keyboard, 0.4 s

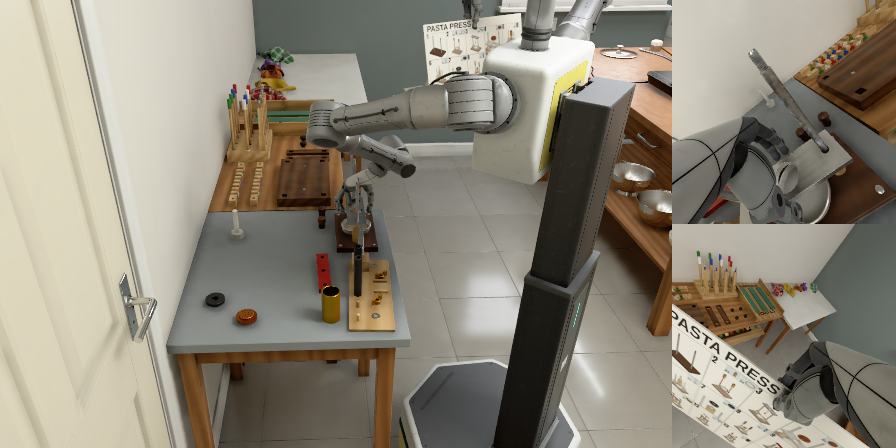R 479 446 2109, 10 97 -21, -44 23 87, 0, tips 17 44 133, 26 56 136, 7 56 135, -11 46 60. L 58 911 1632, 0 100 -1, 100 0 4, 68, tips 12 -9 134, 26 -93 135, 7 -93 135, -11 -45 63. Base. Camera 1007, 0 51 86, 100 0 0

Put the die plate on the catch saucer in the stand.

L> r3 thumb 0 -1 0 ring 0 3 6
